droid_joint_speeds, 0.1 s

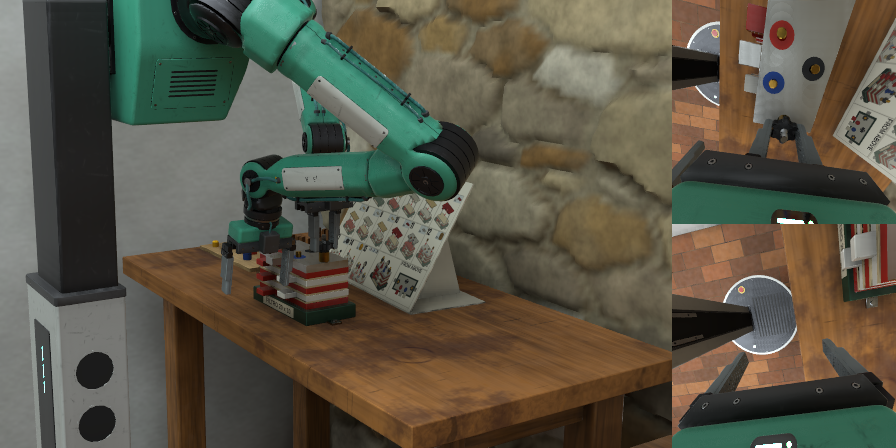R joints 48 32 -116 130 -153 73 22, 198 -66 946, -1 19 -98, 100 0 -1, 110. L joints 88 8 -133 109 70 -51 -159, 399 22 977, 0 1 -100, 100 4 0, 34. Torso joints 897. Base. Camera -639 -1700 1457, 51 83 -21, 85 -53 0

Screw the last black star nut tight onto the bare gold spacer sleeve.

[0.00, 0.00, 0.00, 0.00, 0.00, 0.00, 0.00, 0.00, 0.00, 0.00, 0.00, 0.00, 0.00, 0.00, -0.02, 0.57, 0.000, 0.000, 0.000, 0.00]
